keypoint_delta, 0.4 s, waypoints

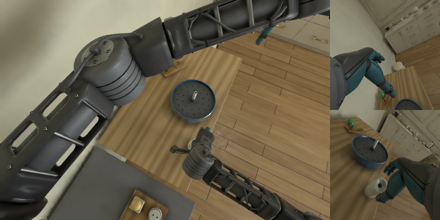R 140 696 125, 1 100 -1, 52 0 85, 76, tips 15 1 124, 24 92 125, 6 92 125, -10 40 66. L 279 343 404, 4 98 18, -23 18 -96, 96, tips 15 12 123, 21 -106 124, 4 -106 125, -13 -107 122. Base. Camera 1614, 0 93 36, 100 0 0

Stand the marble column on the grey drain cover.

R503511501503500504497500495t500506500i500497500m500499500r500500500 L500500500500500500500500500 B500500500
